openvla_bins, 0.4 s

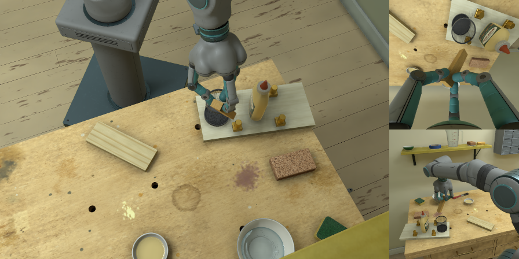R 65 -71 870, 13 67 73, 98 1 -20, 16, tips 0 -23 178, 6 3 170, -20 12 178. Camera 1003, 2 -41 -91

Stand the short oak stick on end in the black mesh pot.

134 90 126 93 86 121 1 128 128 128 128 128 128 128 128 128
